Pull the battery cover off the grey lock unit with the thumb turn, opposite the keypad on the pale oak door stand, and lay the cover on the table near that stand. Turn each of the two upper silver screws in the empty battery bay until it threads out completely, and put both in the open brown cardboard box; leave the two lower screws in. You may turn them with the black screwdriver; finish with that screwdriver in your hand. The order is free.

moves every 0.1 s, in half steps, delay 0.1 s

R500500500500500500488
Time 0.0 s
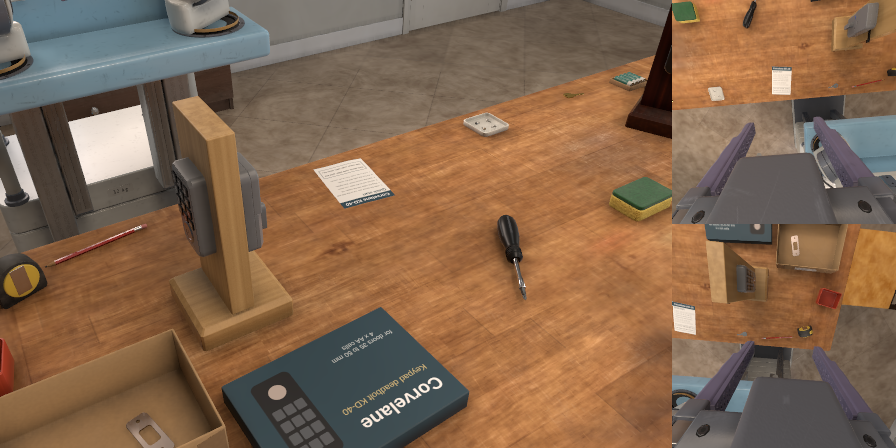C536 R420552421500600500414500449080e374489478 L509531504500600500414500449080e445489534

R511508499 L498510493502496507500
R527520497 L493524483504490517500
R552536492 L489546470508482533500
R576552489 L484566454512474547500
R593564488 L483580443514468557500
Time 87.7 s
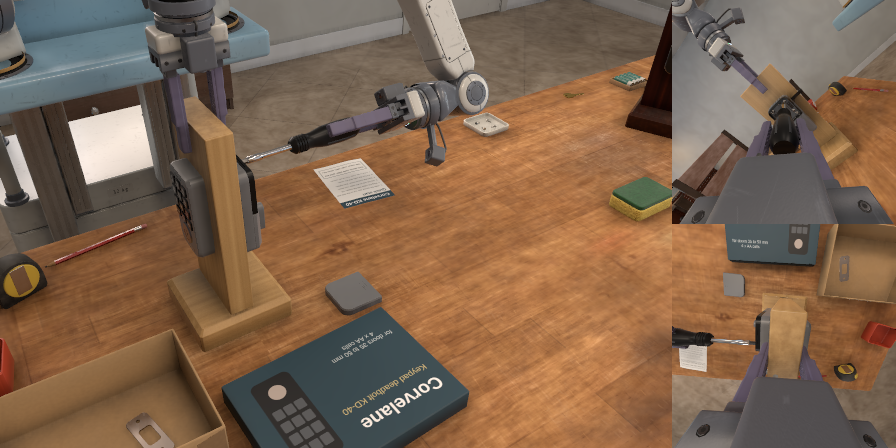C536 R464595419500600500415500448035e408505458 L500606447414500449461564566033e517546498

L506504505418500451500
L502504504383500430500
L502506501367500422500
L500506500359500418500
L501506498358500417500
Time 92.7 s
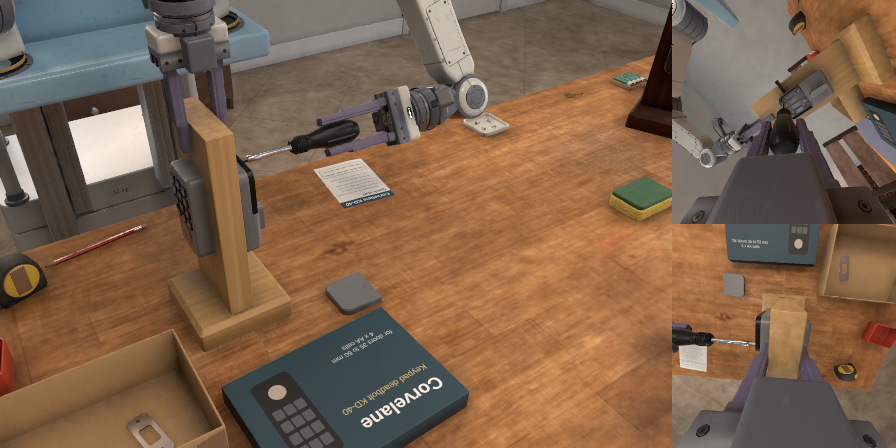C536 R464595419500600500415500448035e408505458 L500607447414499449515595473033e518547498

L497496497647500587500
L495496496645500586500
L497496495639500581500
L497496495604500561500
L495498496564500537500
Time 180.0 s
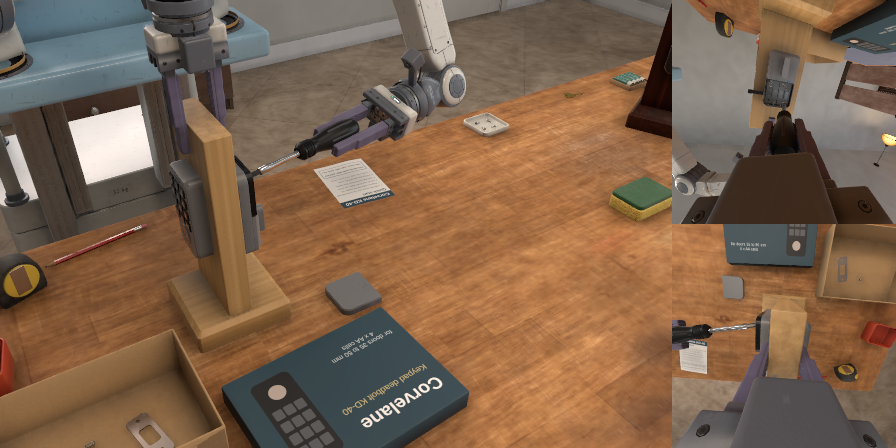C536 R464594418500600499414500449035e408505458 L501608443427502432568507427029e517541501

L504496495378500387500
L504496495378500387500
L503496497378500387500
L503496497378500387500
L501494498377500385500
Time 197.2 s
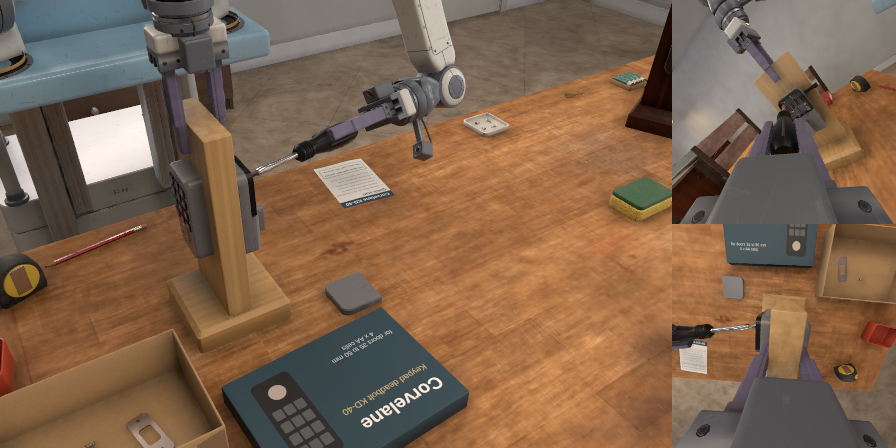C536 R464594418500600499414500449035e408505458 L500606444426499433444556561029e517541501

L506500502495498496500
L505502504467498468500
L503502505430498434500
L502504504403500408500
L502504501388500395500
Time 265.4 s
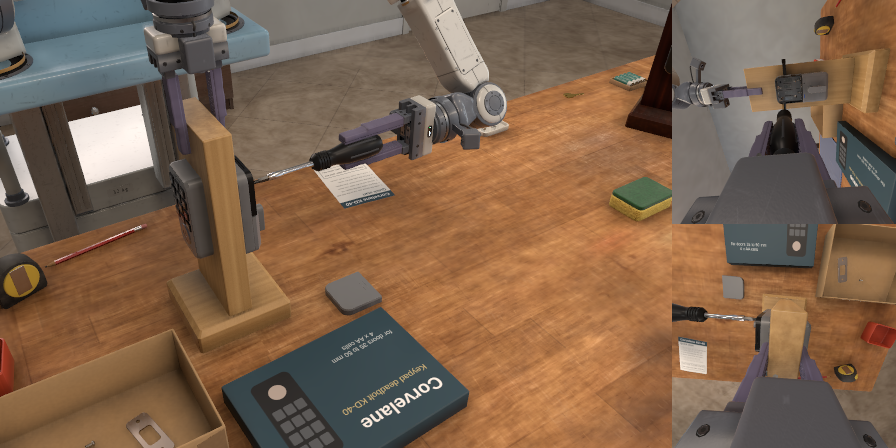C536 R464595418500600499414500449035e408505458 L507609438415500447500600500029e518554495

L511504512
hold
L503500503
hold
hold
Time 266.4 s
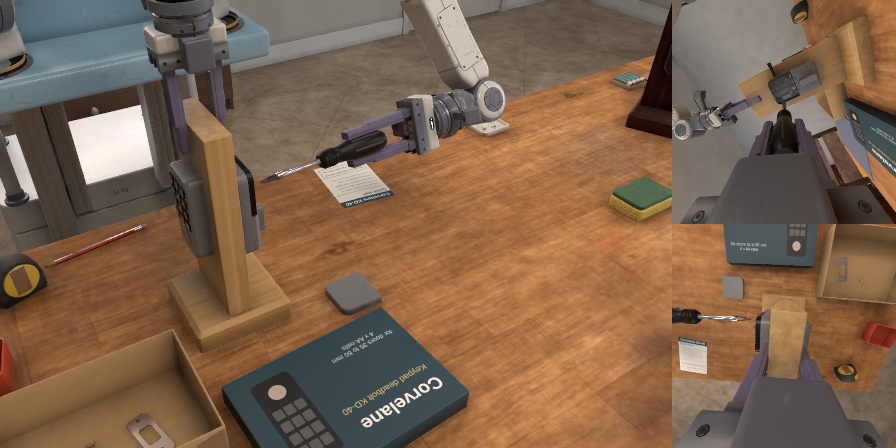C536 R464595418500600499414500449035e408505458 L509609441419501442530586459029e519552498

L502498494383488412500
L505498491386488409500
L506498490387488407500
L506498490390486404500
L506498490391486403500
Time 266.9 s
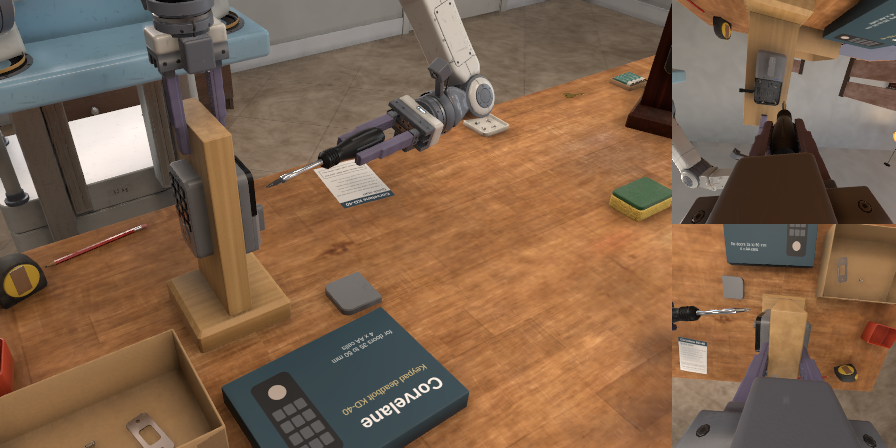C536 R464595418500600499414500449035e408505458 L509609439424500435565506425029e519549499

L506496490394486400500
L505498491395486398500
L502498491396486394500
L500498494397486393500
L496498499401486391500
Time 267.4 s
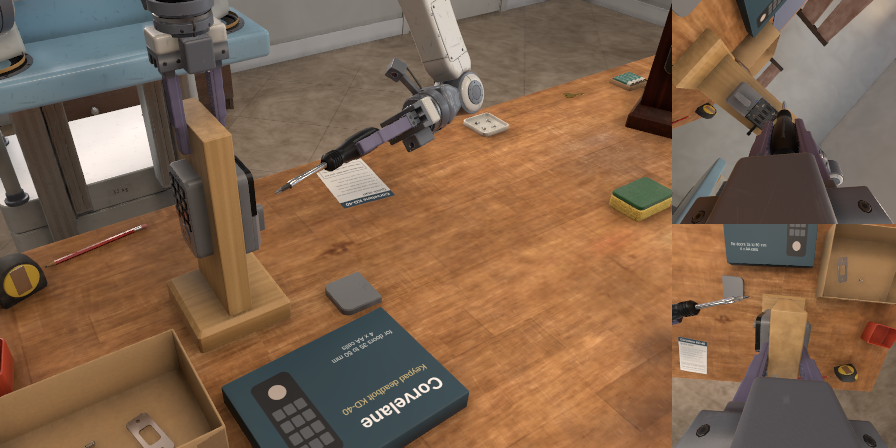C536 R464595418500600499414500449035e408505458 L510609437432500427544420458029e518546500

L489498498407488396500
L465498470432490423500
L439498434
L418498402483498480500
L408500389
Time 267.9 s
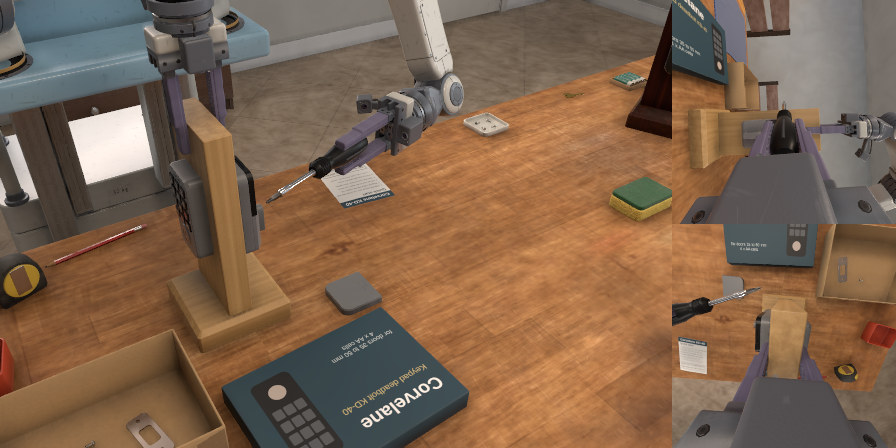C536 R464595418500600499414500449035e408505458 L502608430436500423501400499029e514543495

L405500386
L407500388
L413498396
L424498408
L439498426
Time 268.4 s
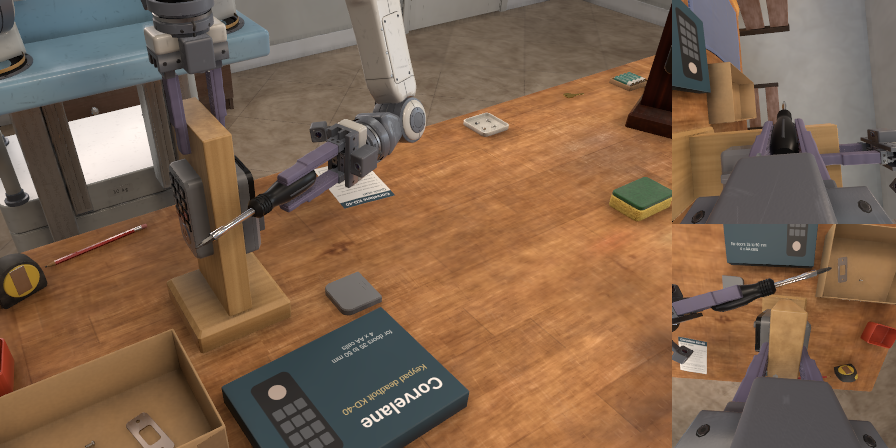C536 R464595418500600499414500449035e408505458 L485608409436500423500400500029e503542480

L453500444
L472500465
L484500481
hold
hold
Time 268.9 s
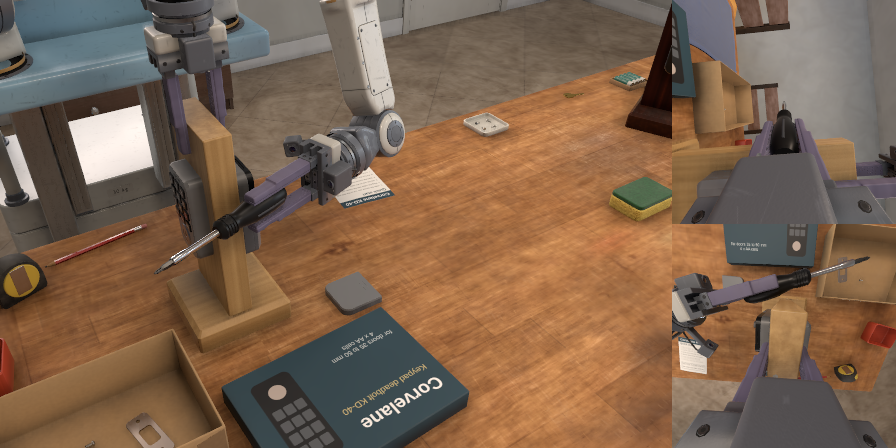C536 R464595418500600499414500449035e408505458 L479608401436500423500400500029e498543475

hold
hold
L516500519
L534500540
L557500568
L573500590498500499500
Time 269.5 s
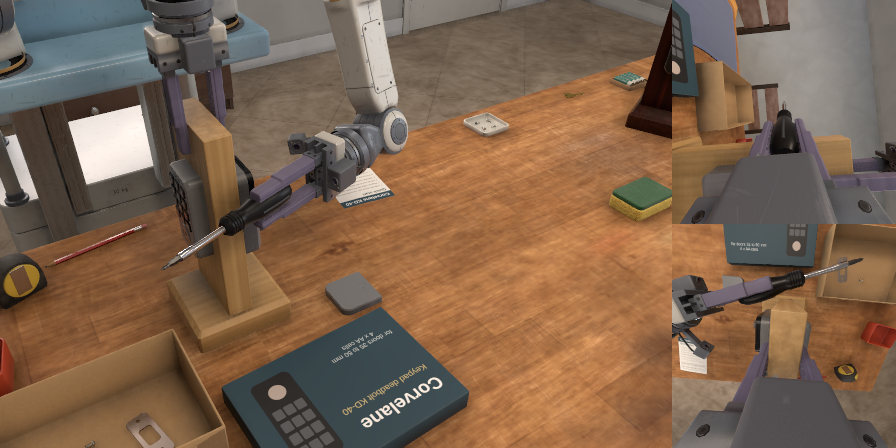C536 R464595418500600499414500449035e408505458 L483608406437500423500400500029e501542478

L583498603
L589498608
L592498611
L590500613500502500500
L587500610500508500500
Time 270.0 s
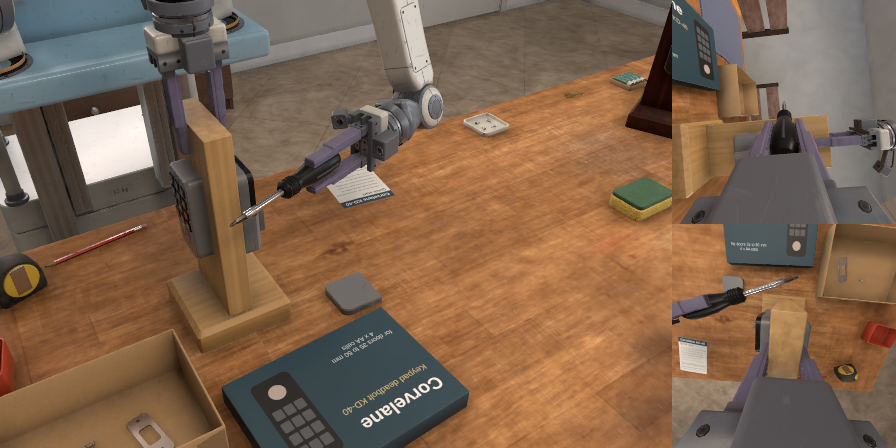C536 R464595418500600499414500449035e408505458 L500608426437500423500400501029e513542493

L576498605498516499500
L548494592495532496500
L518492574494542495500
L490492539494536495500
L472496505
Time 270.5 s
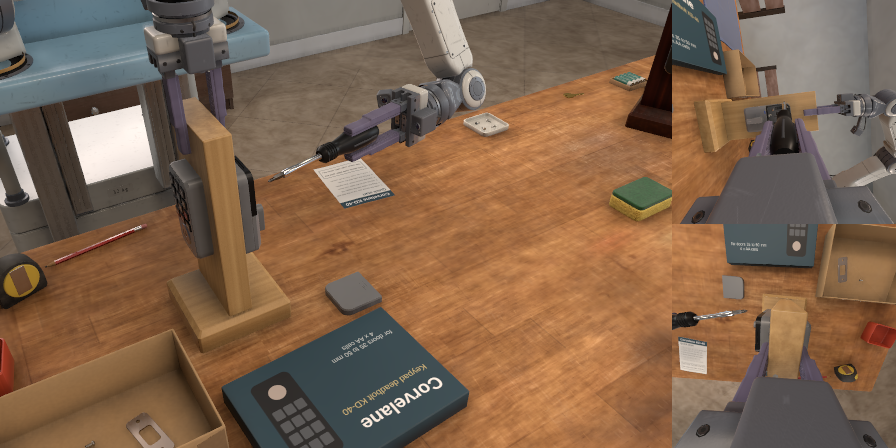C536 R464595418500600499414500449035e407505458 L508607443423500436497400503029e519547501

L468498485
L470498479
L481500486
hold
L494500495
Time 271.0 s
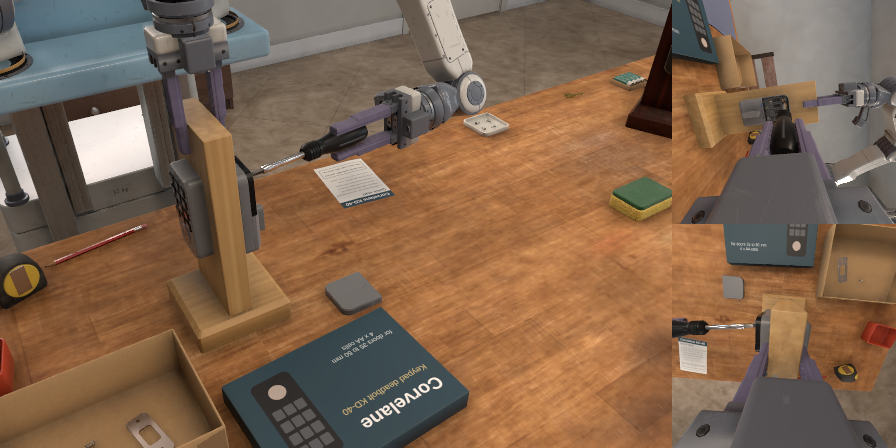C536 R464595418500600499414500449035e408505458 L503607441421500439497400504029e517546498

L495500496
L494500495
L494500495
hold
L495498496
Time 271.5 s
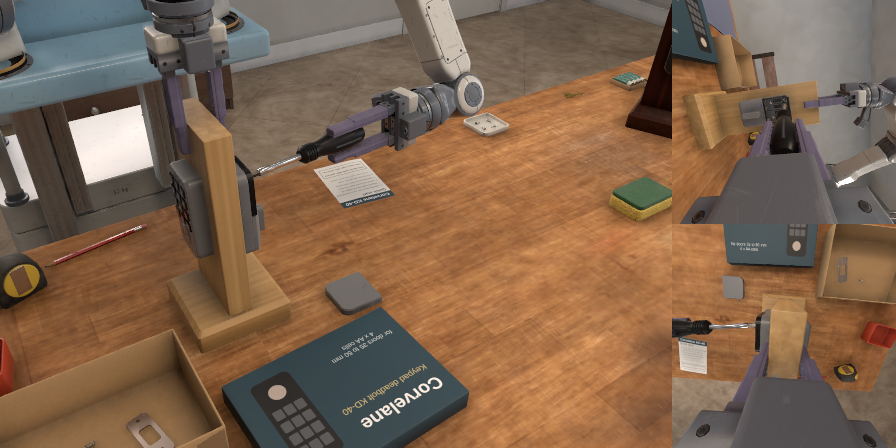C536 R464595418500600499414500449035e408505458 L503607440421500439497400504029e517546497

hold
hold
L497498497464500474500
L496496499427500444500
L496494499398500419500
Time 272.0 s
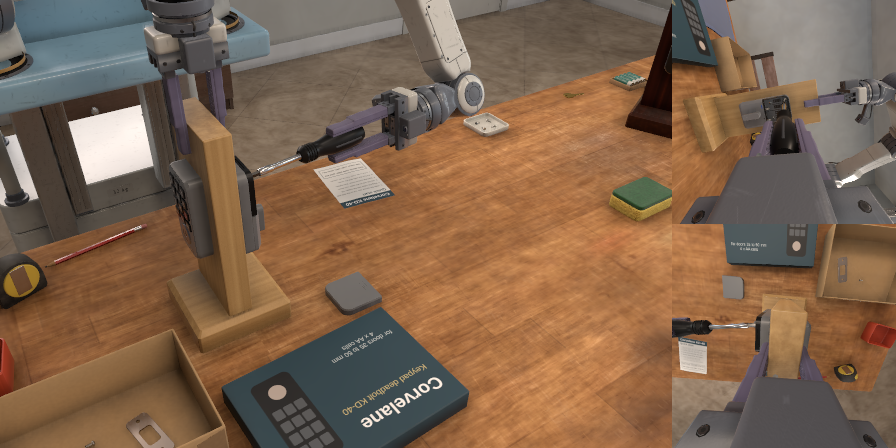C536 R464595418500600499414500449035e407505458 L503607440420500439486402517029e517546497

L494494500386500409500
L493494499381500405500
L492496501378500402500
L492496501378500402500
L492498501383500406500
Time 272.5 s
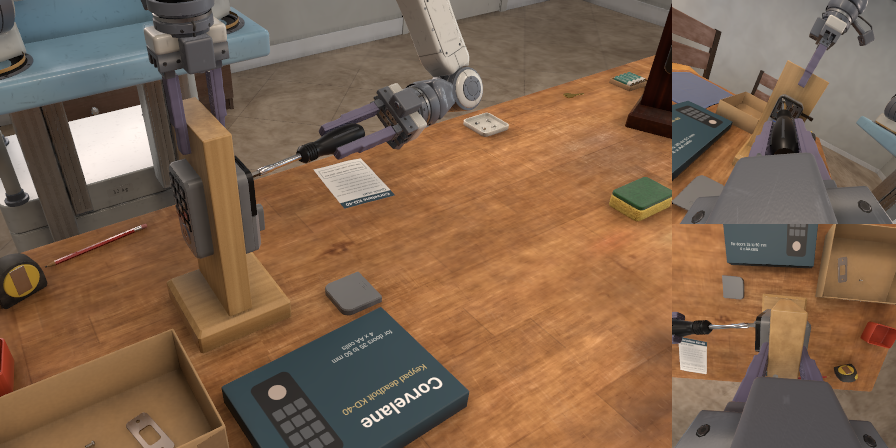C536 R464595418500600499414500449035e407505458 L502606441421502438441465573029e516543498

L493500499414502431500
L494500498449502458500
L494500498476500482500
hold
hold
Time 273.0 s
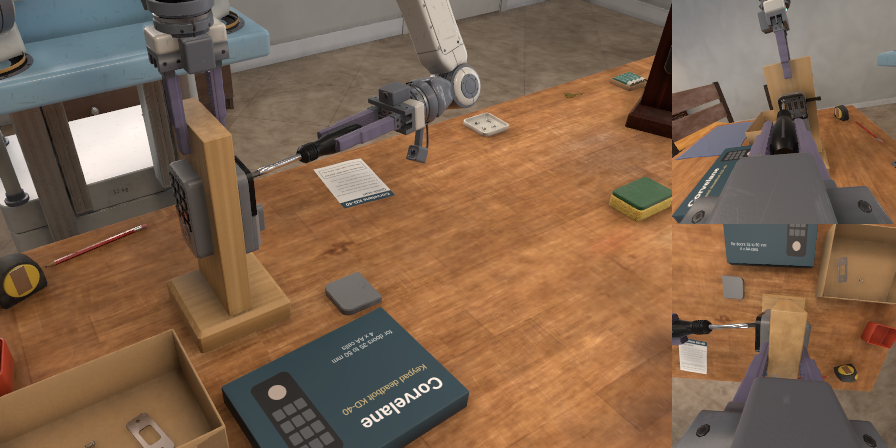C536 R464595418500600499414500449035e407505458 L502606441422502438438513578029e516543498

hold
hold
L497500495539500531500
L498500493577500561500
L499502492608500589500
L499502492623500599500
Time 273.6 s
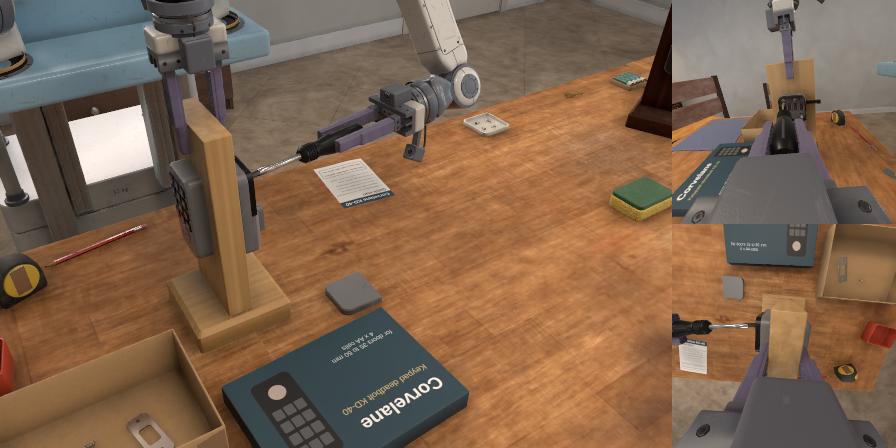C536 R464595418500600499414500449035e407505458 L502606441422503438438486578029e516543498

L499504492629500604500
L498504493631500605500
L498506493631500605500
L497506495631500605500
L495506496631500605500
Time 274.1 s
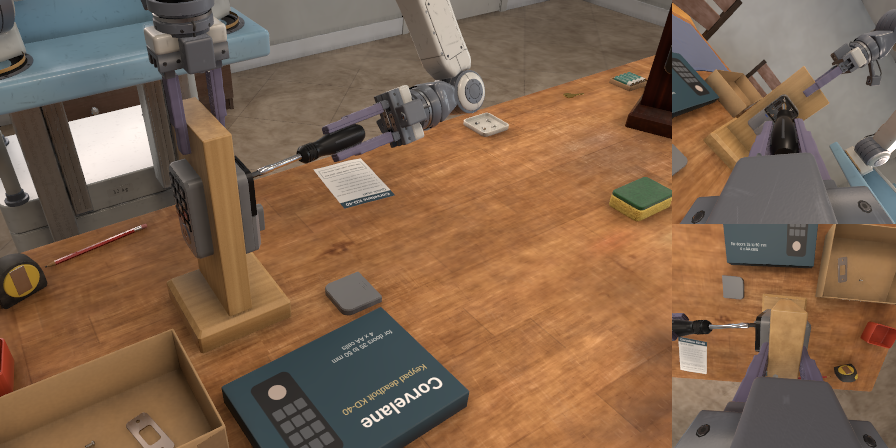C536 R464595418500600499414500449035e407505458 L503607440420501440479406526029e517546497

L495506496631500605500
L494506498632500607500
L493504499632500607500
L494504500631498605500
L493504502631498605500
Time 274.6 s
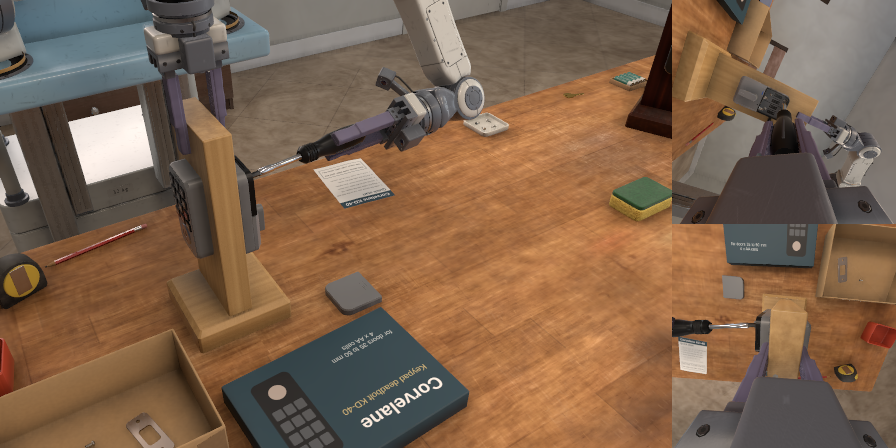C536 R464595418500600499414500449035e407505458 L503608440421499439543428445029e517547497

L493502502631498605500
L493500502631498605500
L492498501632500607500
L492498501632500607500
L493496499631498605500
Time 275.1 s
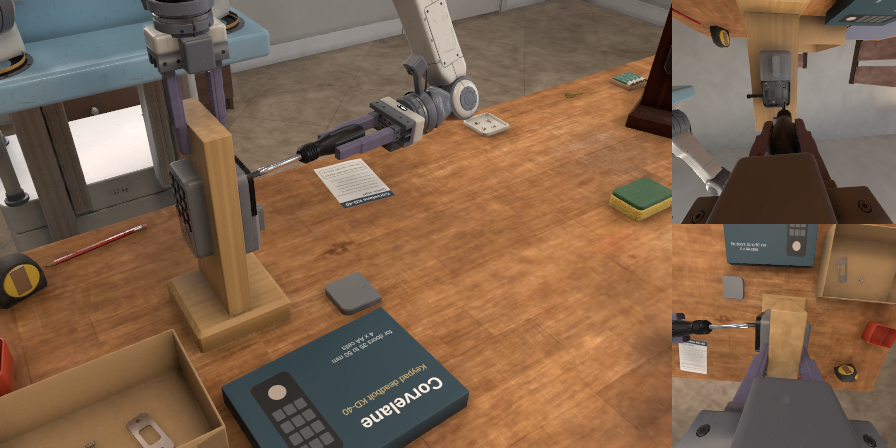C536 R464595418500600499414500449035e407505458 L502608441422498437559530425029e517546498

L493496499625498600500
L494496498593498576500
hold
hold
L495500496
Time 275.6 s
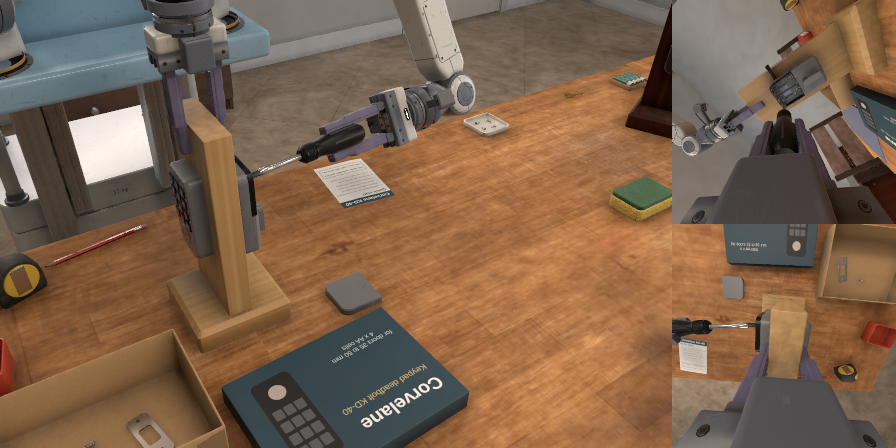C536 R464595418500600499414500449035e408505458 L501608442423499436526591467029e517545499

hold
hold
hold
L498500496508500507500
L500500497512500510500
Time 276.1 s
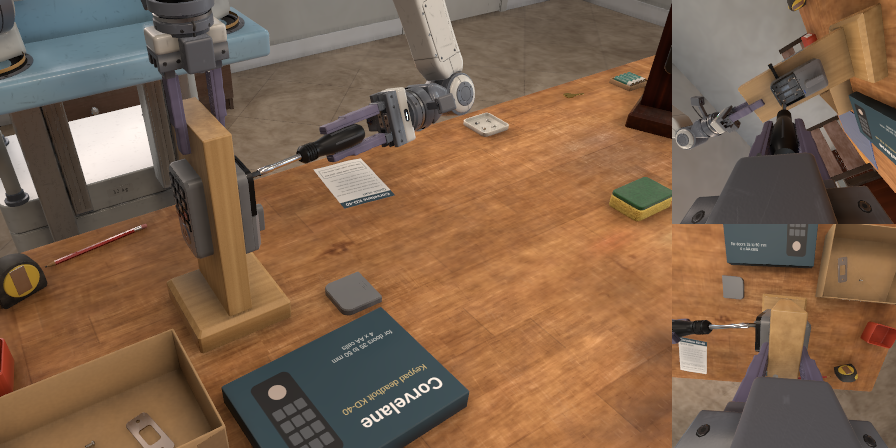C536 R464595418500600499414500449035e408505458 L501608442423499436524592470029e517545499

L501500498517500514500
L500500500517498514500
L502498501516498512500
L502498501516498512500
L503498503516500512500
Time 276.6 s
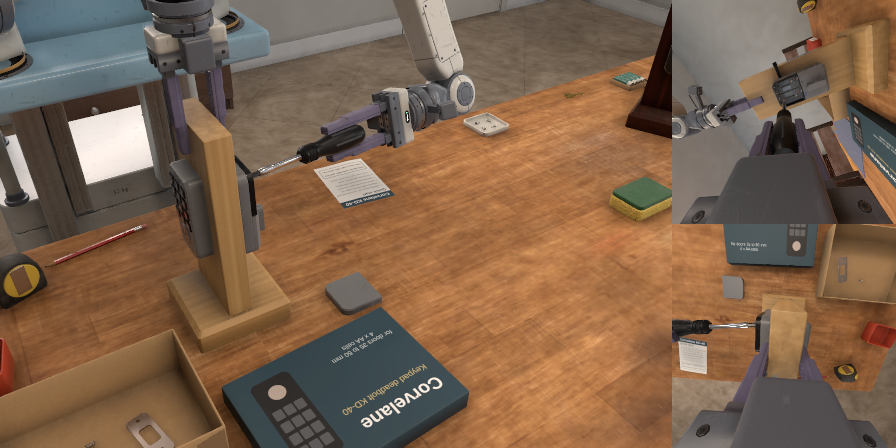C536 R464595418500600499414500449035e408505458 L501607442423500436516597480029e517544499

L503500503515500513500
L503500505514500512500
L502502507514500512500
L503502508514500512500
L505504510515500513500
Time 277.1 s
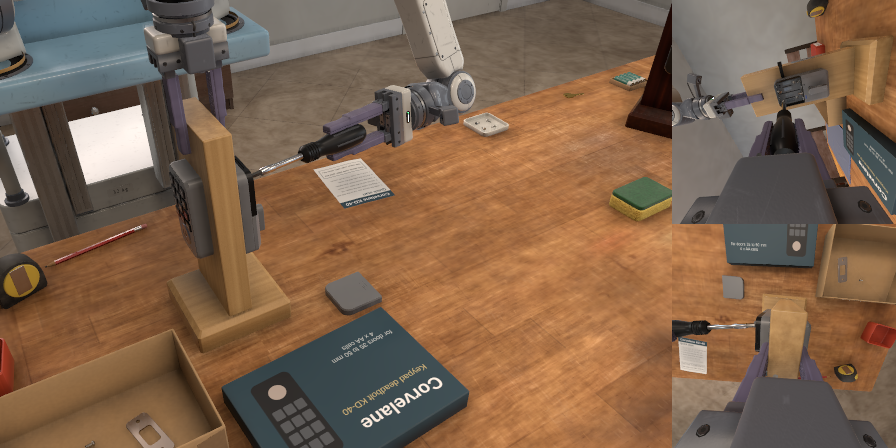C536 R464595418500600499414500449035e408505458 L502608443423500436508599490029e517544499

L509504511515500513500
L513504509514500512500
L520504499512508508500
L525504490508514507500
L528504480505522504500
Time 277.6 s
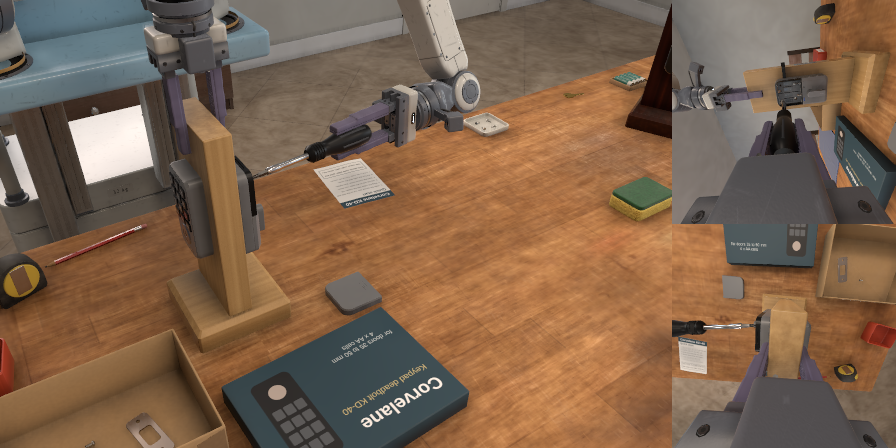C536 R464595418500600499414500449035e408505458 L505608443421500438501600499029e518547500

L528502477503522503500
L520500480502516501500
hold
L504500495
hold
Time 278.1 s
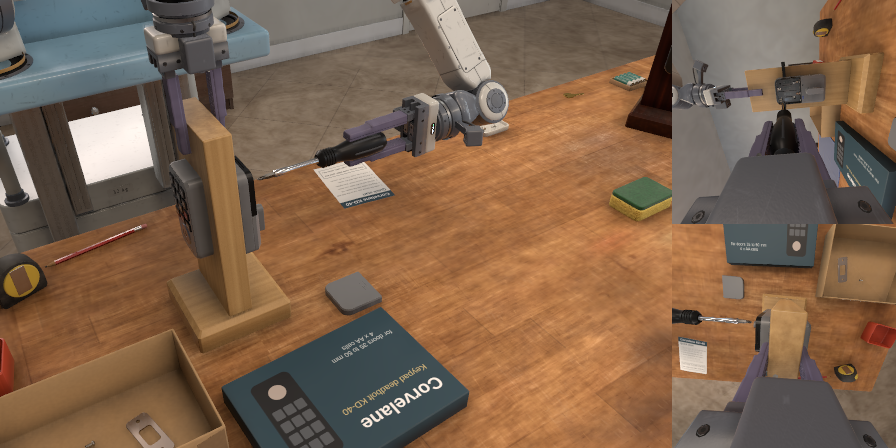C536 R464595418500600499414500449035e408505458 L508609440415500447500600500029e519554496

hold
hold
L490500496
L479500490
L475500486
L476500488
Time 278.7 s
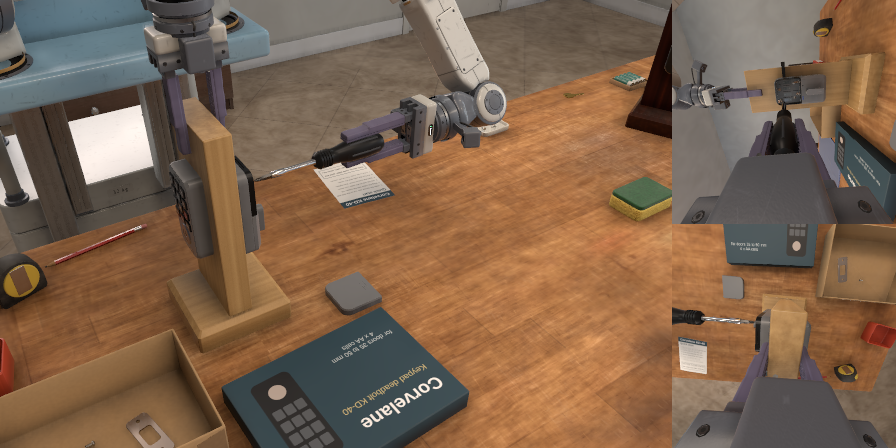C536 R464595418500600499414500449035e408505458 L506609439415500447500600500029e518553495

L479500487
L481500489
hold
hold
hold
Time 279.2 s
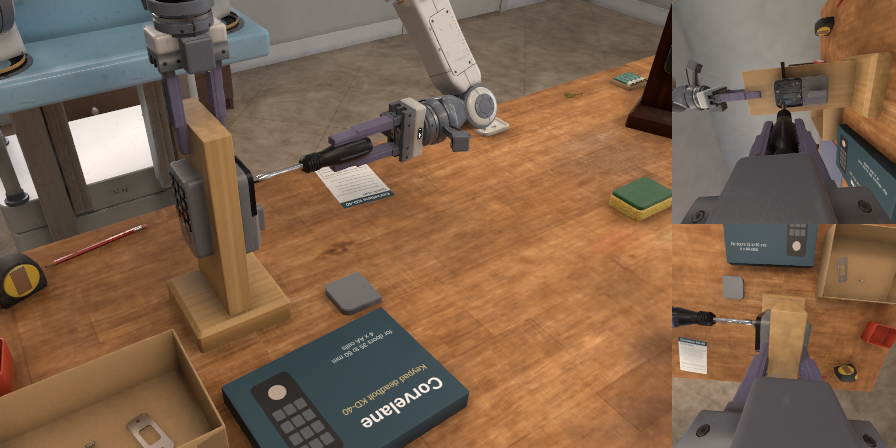C536 R464595418500600499414500449035e408505458 L503609437415500447500600500029e517552494

L498498499
hold
hold
L510478506
L522462514
L525460514
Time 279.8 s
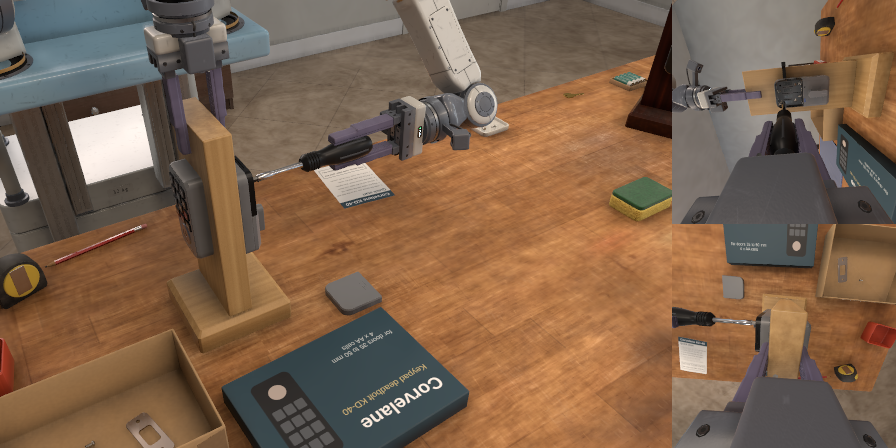C536 R464595418500600499414500449035e407505458 L504607438415502447502600501029e517550495

L518472510
L515508507
L516530512
L515536510
L510524506
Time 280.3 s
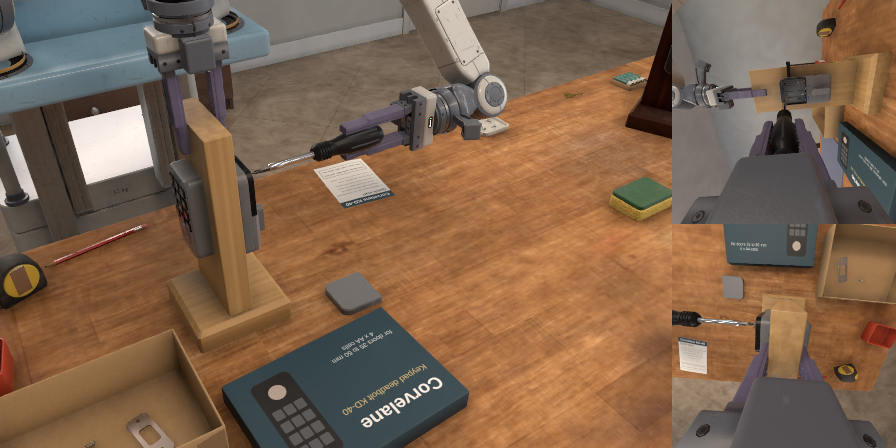C536 R464595418500600499414500449035e407505458 L508607440415500447500600500029e518552496

hold
hold
hold
hold
L495500493
L491500487
